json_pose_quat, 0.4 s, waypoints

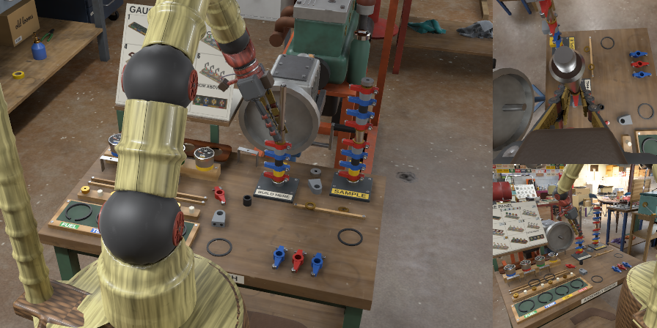R 700 12 962, 7 -44 -90, -99 -15 0, 21. Camera -550 -412 1806, 75 31 -59, 39 -92 2
{"arm": {"position": [0.700, 0.012, 0.962], "rotation": [0.147, 0.738, -0.636, 0.172], "gripper": 0.021}}

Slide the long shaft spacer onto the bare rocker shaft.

{"arm": {"gripper": 0.044}}
